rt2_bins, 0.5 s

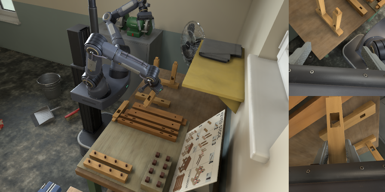R 461 -130 188, -3 49 -87, -90 36 24, 34. L 193 385 377, 43 -44 -79, -71 -71 0, 110. Base. Camera 733 -1076 928, -26 74 -62, 92 38 5

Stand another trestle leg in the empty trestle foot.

0 143 180 130 163 83 169 254 128 128 128 128 128 128 0 128 128 128
